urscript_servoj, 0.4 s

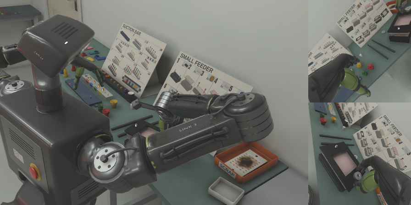R joints 125 41 -122 133 66 -50 74, 396 -86 909, 0 -1 -100, 88 48 0, 33, tips 15 23 124, 24 71 125, 6 71 125, -10 40 62, -22 40 56. L joints 98 91 -80 126 94 -69 11, 380 328 966, 0 0 -100, -90 43 0, 96, tips 15 9 124, 21 -103 125, 4 -102 125, -12 -103 122, -28 -102 104. Torso joints 319. Base. Camera -315 -624 1563, 66 56 -50, 67 -74 5
servoj([2.1834, 0.7162, -2.1375, 2.3233, 1.1470, -0.8812, 1.2910]) # right
rq_move(167) # right
set_thumb([0.015, 0.023, 0.124]) # right
set_index([0.024, 0.071, 0.125]) # right
set_middle([0.006, 0.071, 0.125]) # right
set_ring([-0.010, 0.040, 0.062]) # right
set_little([-0.022, 0.040, 0.056]) # right
servoj([1.7184, 1.5915, -1.3931, 2.1999, 1.6388, -1.2014, 0.1967]) # left
rq_move(0) # left
set_thumb([0.015, 0.009, 0.124]) # left
set_index([0.021, -0.103, 0.125]) # left
set_middle([0.004, -0.102, 0.125]) # left
set_ring([-0.012, -0.103, 0.122]) # left
set_little([-0.028, -0.102, 0.104]) # left
set_torso([0.319])
set_base([0.000, 0.000, 0.0000])

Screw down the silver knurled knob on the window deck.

servoj([2.1597, 0.8144, -2.1680, 2.1827, 1.6321, -0.5965, 0.2933]) # right
rq_move(168) # right
set_thumb([0.015, 0.022, 0.124]) # right
set_index([0.024, 0.070, 0.125]) # right
set_middle([0.007, 0.071, 0.126]) # right
set_ring([-0.010, 0.040, 0.066]) # right
set_little([-0.022, 0.040, 0.059]) # right
servoj([1.7179, 1.5909, -1.3936, 2.2002, 1.6372, -1.2012, 0.1978]) # left
set_little([-0.028, -0.103, 0.104]) # left
set_base([0.000, 0.000, 0.0001])
